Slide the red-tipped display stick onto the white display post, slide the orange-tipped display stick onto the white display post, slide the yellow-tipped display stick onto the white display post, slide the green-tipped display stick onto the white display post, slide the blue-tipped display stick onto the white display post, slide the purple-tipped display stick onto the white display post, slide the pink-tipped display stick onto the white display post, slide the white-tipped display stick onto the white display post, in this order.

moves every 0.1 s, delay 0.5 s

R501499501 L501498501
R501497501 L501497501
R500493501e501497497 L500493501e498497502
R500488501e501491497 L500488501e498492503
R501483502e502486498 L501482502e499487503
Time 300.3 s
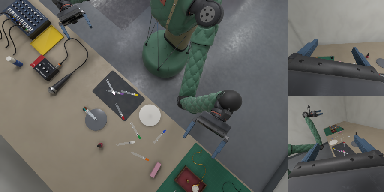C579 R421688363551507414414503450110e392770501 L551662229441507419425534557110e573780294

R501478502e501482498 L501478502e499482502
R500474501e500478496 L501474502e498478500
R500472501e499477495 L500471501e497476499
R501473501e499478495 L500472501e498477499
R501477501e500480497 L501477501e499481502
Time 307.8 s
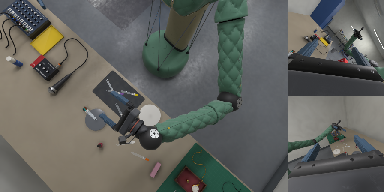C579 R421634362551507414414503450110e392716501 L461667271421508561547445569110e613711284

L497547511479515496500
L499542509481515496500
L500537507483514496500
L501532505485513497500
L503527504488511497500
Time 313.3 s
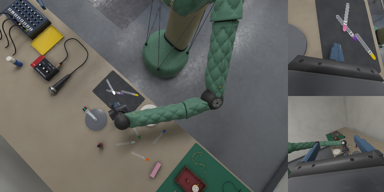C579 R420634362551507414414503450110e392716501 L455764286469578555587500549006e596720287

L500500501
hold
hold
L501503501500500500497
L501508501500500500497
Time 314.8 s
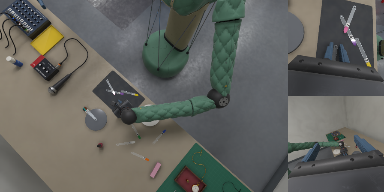C579 R421634363551507414414503450110e392716501 L457766288458578547575500567019e604722289

L501495501
L503488500
L510477497499496500500
L520470493500491500500
L533475488500485500500
R502498501 L544483483500480501500
L549492482501477501500
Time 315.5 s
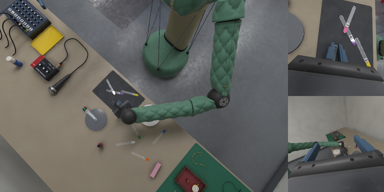C579 R420634363551507414414503450110e392716501 L458765288458578547575500567012e604722289

L549497481501477500500
L550499480500476500500
L549499481500477500500
R499499502 L549500482500477500500
L547500482500478500500
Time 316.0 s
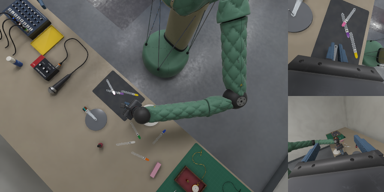C579 R421634363551507414414503450110e392716501 L473755282448578534556501583012e623714288

L539501486500482501500
L531504489500486500500
L517507494500492500500
L506507498
L501504500499499500500
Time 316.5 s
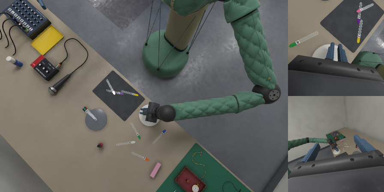C579 R421634362551507414414503450110e392716501 L497755272439578513520500598012e653699293

hold
hold
L501498502
hold
R500499502
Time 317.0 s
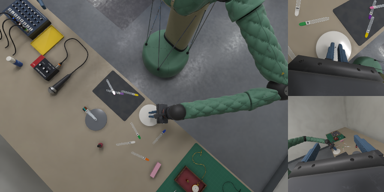C579 R421634362551507414414503450110e392716501 L510758267437578500499500600012e665689296

hold
L499498501
L499498502
hold
hold
hold
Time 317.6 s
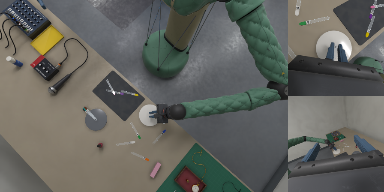C579 R421634362551507414414503450110e392716501 L510758267437578499499500600012e665689296

L500499501
L501500501
L501501502
L501502502
L500502501
L500503501
L500504501
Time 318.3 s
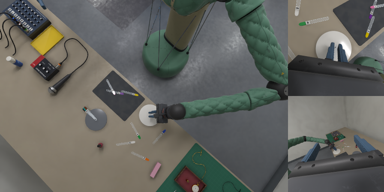C579 R421634362551507414414503450110e392716501 L510758267437578499499500600012e665689296

L500504502
L500503502
L500503502
L500503501
L500504501
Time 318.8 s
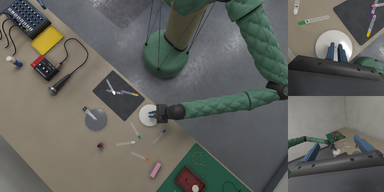C579 R421634362551507414414503450110e392716501 L510760267437578499499500600012e665690296

L500504501
L500503502
L501502501
L501500501
hold
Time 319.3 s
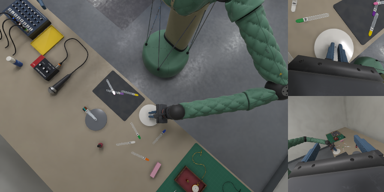C579 R421634362551507414414503450110e392716501 L510763267437578499499500600012e665692296

hold
L500498501500500500510
hold
hold
hold
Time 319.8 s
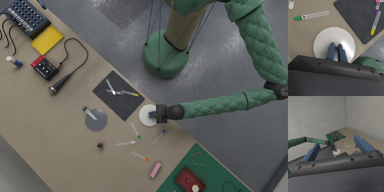C579 R421634362551507414414503450110e392716501 L510765267437578499499500600012e664693296

L500496501
L500491501
L500485501
L500481502
L497481496500501500500
L492483484500503500500
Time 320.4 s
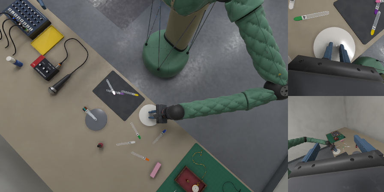C579 R421634362551507414414503450110e392716501 L510765267437578499499500600022e664693296

L486488471500506501500
L481494462500508501500
L478496455500510502500
L477497454500510502500
L478498456500509501500
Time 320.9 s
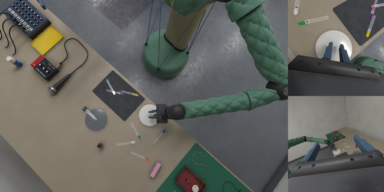C579 R421634363551507414414503450110e392716501 L509759267437578500499500600022e665690296

L478497456500509501500
L478497455500509501500
L478498455499509501500
L478500456499509502500
L479503458500509502500
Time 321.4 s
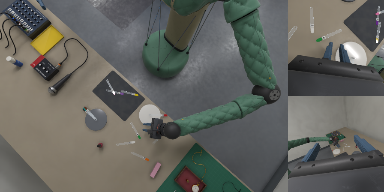C579 R421634362551507414414503450110e392716501 L500756246436576510514500599022e651700292

L483508465500507501500
L488513476499505500500
L494514485499503500500
L498511494
L500506500
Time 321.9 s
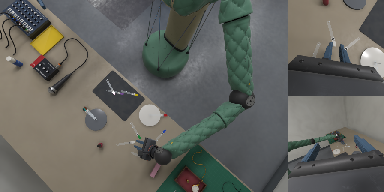C579 R421634362551507414414503450110e392716501 L488756222437574521531500595022e625709286

L501501501
L501499501
hold
hold
L500498501
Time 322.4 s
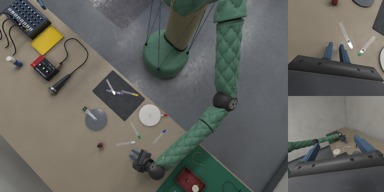C579 R421634362551507414414503450110e392716501 L482763210438573527540500592022e607712284

hold
L501497501
hold
hold
hold
L500503501500500500497
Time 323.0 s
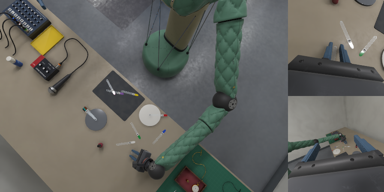C579 R421634362551507414414503450110e392716501 L482763210438574527540500592022e607712284

L501507501500499500500
L501507501
L501505501
L500502502
hold
L500500502500500499481
